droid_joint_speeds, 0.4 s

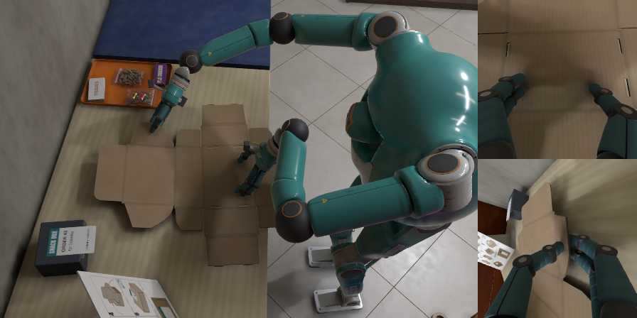R joints 72 48 -57 56 -58 37 -90, 716 -166 58, 51 67 -55, 11 -68 -73, 0, tips 0 3 142, 12 18 145, -12 16 147. L joints 87 28 -84 112 -143 92 11, 453 -16 22, 57 2 -82, -5 -100 -5, 100, tips 0 59 145, 12 -57 147, -12 -59 146. Torso joints 451. Base. Camera 552 753 1171, -7 -58 -81, -100 5 4

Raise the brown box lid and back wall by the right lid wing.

[-0.27, 0.27, 0.28, 0.60, -0.01, -0.22, -0.43, 1.00, 0.000, 0.000, 0.000, 0.000, 0.000, 0.000, 0.000, -0.006, -0.002, 0.00, 0.00, 0.00, 0.00, 0.00, 0.00, 0.00, 0.19, 0.000, 0.001, 0.003, 0.000, 0.000, 0.000, 0.000, 0.002, 0.002, 0.000, 0.000, 0.000, 0.000]
